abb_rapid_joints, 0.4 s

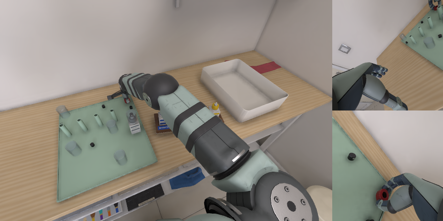R joints 104 -5 -1 49 7 -19 10, 723 -187 25, 0 0 -100, 99 -16 0, 25, tips 12 18 105, 20 55 106, 5 55 105, -8 34 55. L joints 158 -8 -42 124 -39 -5 -15, 457 327 203, 0 0 -100, -100 0 0, 81, tips 13 10 103, 18 -89 104, 3 -89 105, -11 -90 102. Torso joints 667. Base. Head -33 48. Camera 121 -42 597, 55 -36 -75, -54 -84 0
T_ROB_R: MoveAbsJ [104.4,-4.7,-1.1,48.5,6.9,-19.5,10.1], vmax, fine, tool0;
T_ROB_R: g_MoveTo 24.8;
T_ROB_R: Set_thumb [12.3,17.8,104.5];
T_ROB_R: Set_index [20.1,55.1,105.7];
T_ROB_R: Set_middle [5.1,55.3,105.0];
T_ROB_R: Set_ring [-8.5,33.8,55.1];
T_ROB_L: MoveAbsJ [158.1,-8.0,-42.0,124.0,-39.0,-5.4,-14.8], vmax, fine, tool0;
T_ROB_L: g_MoveTo 80.6;
T_ROB_L: Set_thumb [12.6,10.3,103.3];
T_ROB_L: Set_index [17.7,-89.0,104.3];
T_ROB_L: Set_middle [3.4,-89.5,105.3];
T_ROB_L: Set_ring [-10.6,-90.1,102.1];
Set_torso [666.6];
Set_base [0.0,0.0,0.0];
Set_head [-32.9,48.4];

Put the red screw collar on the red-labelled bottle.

T_ROB_R: MoveAbsJ [117.2,-0.6,-2.0,60.9,-2.6,-19.1,1.0], vmax, fine, tool0;
T_ROB_R: g_MoveTo 7.7;
T_ROB_R: Set_thumb [13.5,31.2,101.7];
T_ROB_R: Set_index [18.9,50.5,103.6];
T_ROB_R: Set_middle [5.1,49.3,103.0];
T_ROB_R: Set_ring [-8.5,33.8,52.1];
T_ROB_L: MoveAbsJ [158.2,-8.1,-42.0,124.1,-39.1,-5.4,-14.8], vmax, fine, tool0;
Set_base [0.0,0.1,0.0];
